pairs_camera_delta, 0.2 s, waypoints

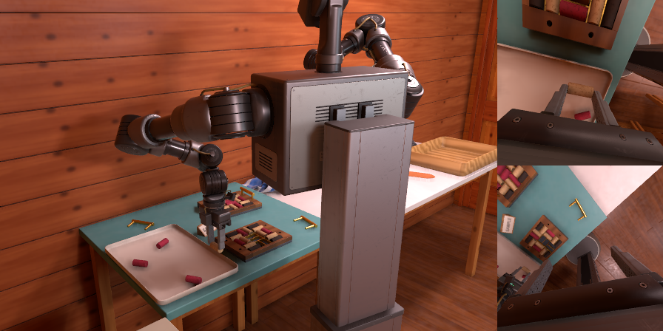R 226 -73 1519, 1 95 32, 99 -6 16, 110. L -106 250 1400, 2 95 31, 64 23 -73, 47. Base. Camera 766, -1 -95 -32

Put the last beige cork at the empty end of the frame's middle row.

R: position x=+0 y=+0 z=+0 | L: position x=+52 y=-13 z=+38 rotation rx=+0.1 ry=+0.0 rz=-0.1 grip=-10 | base forward=+0 left=+0 turn_left=+0.0
